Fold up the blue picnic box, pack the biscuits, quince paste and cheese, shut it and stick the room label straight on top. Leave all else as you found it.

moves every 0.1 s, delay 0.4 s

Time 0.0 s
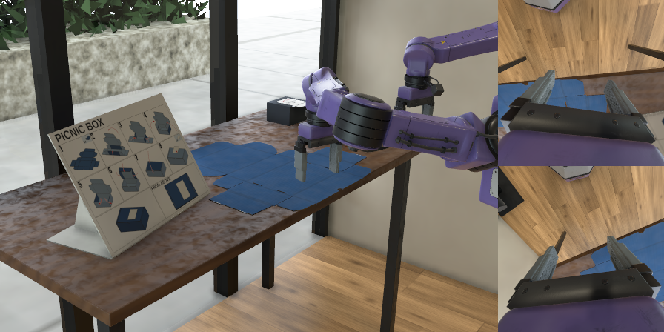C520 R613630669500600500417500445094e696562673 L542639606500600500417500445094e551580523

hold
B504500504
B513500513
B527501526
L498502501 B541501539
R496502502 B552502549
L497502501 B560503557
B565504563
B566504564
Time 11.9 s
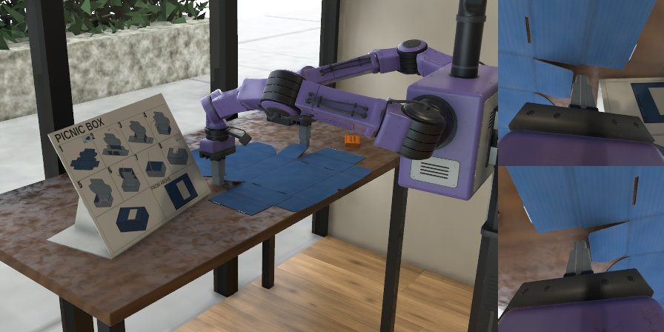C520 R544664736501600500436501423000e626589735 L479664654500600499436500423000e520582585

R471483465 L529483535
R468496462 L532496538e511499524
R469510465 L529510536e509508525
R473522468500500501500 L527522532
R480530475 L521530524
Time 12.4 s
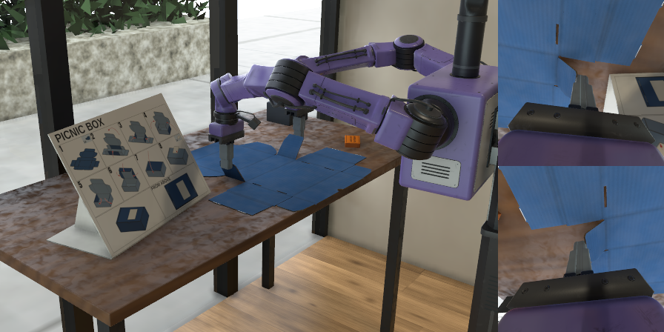C520 R538653728501600501436501423000e621585732 L486653662499600499436499423000e522577589

R486532483 L515531517
R492527491e490517494 L508526509
R496520495 L504519505
R499511498 L501511502
R500502499 L500502500
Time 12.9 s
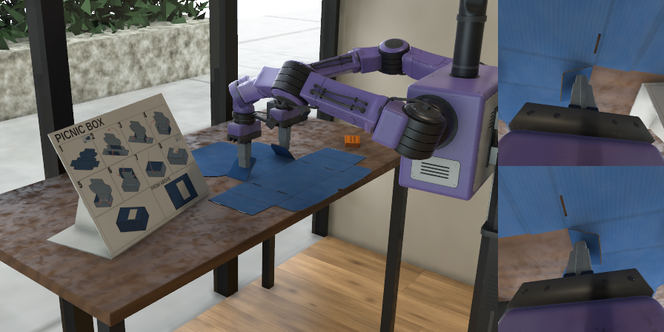C520 R526660714501600501436501423000e608587723 L497660675500600499436499423000e526581600

R501483500 L499483499
R503462501 L499462497
R512447498e516471509 L502446489e499468480
R525447493e525470514 L509446478e496464470
R541461488e535474520 L516461464e493465456
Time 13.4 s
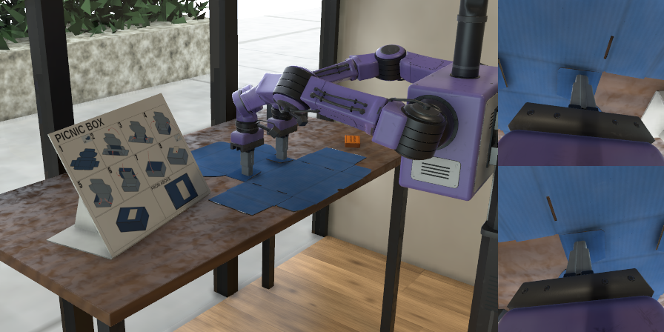C520 R525665712500600501436501423000e606591721 L498665677500600500436500423000e527584603

R551477486e543478523 L520477453
R559495488e547487524 L520495445
R562506491e549494523 L518506441
R563512494e549501521 L516513440
R563515495e551505519 L516516440
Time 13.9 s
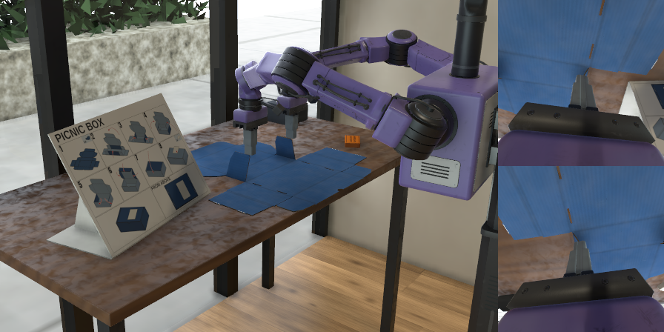C520 R534646710499600501436500423000e614581726 L501646669499600500436500423000e526572594

R563516495e551508516 L516516440
R564517495e552510513 L516517440
R563517493e552512510 L518517441
R560518490e550514507 L520518445
R548517487e538513504 L521518456
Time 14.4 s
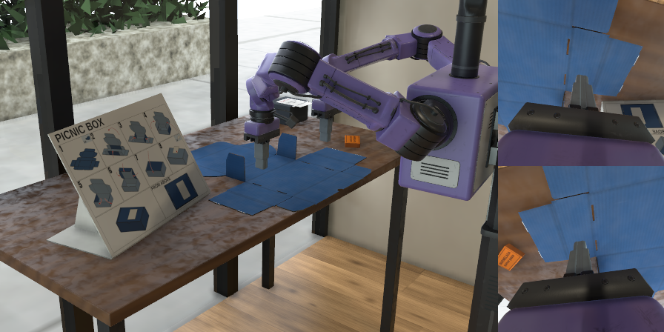C520 R560649707499600501436500423000e635578736 L509650644499600500436500423000e523564569

R535516486 L520516469
R520511490 L513511483
L506505492
hold
hold
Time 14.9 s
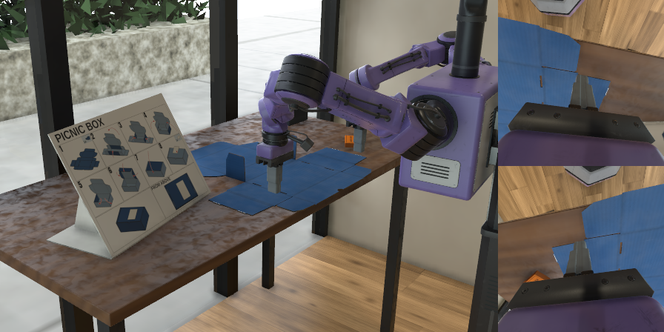C520 R585657703499600501436500423000e657583740 L517657621500600500436500423000e525567547

hold
R500512498 L500512498
R500522497 L500522497
R501525497 L500526497
R500519499 L500519499
R500512499 L500512499
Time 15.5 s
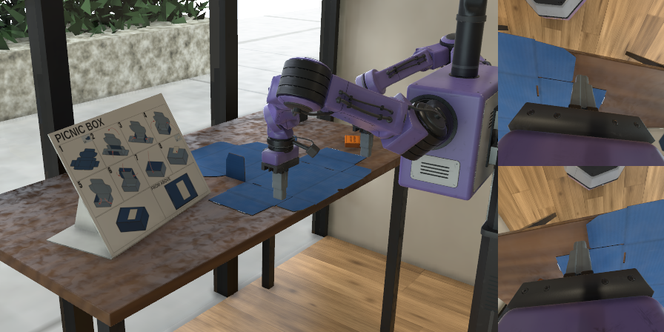C520 R588659701500600501436501423000e660585740 L519659618500600500436500423000e526568543

R500507499 L501507501
R496503495 L504504504
R493501492 L507501508
R492499491 L507499508e499499506
R495496495 L504496506e500500501
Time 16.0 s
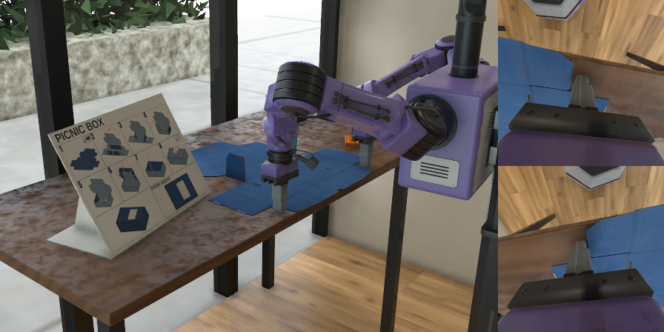C520 R588667701501600501436501423000e657587741 L519667618500600499436500423000e524570545

R496492496 L503491505
R496486495 L504486505
R495479492 L507479507
R492474489e495492498 L510475510
R488472485 L513471515
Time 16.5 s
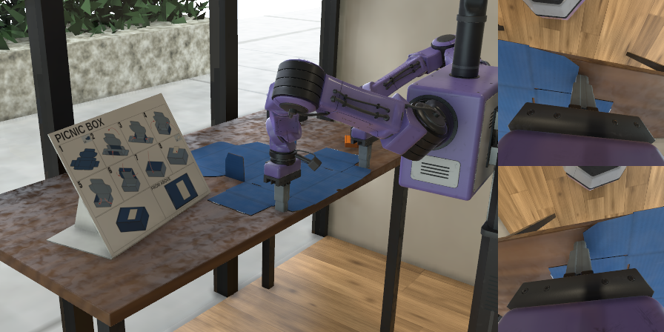C520 R587667699501600502436502423000e654586741 L521667619499600499436498423000e524570547

R486473483 L515473517
R492480490 L508480510
R501490502 L498491498e502504487
R511507513 L488508486
R516520519 L485521481
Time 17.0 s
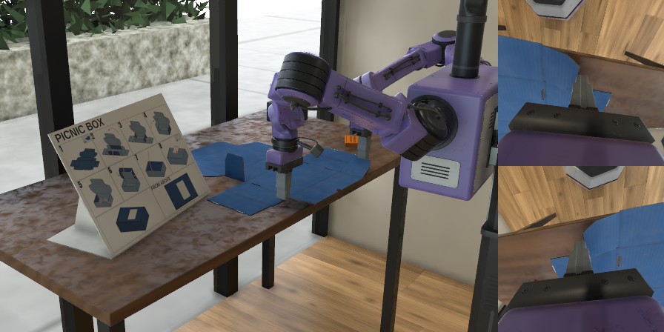C520 R586658697502600502436503423000e653582740 L522658621499600498436498423000e526565547

R513530514 L489530485
R506530507 L495530494
R497520498 L502519503
R492506491 L507506509
R490489487e484494499 L511489512e500494508
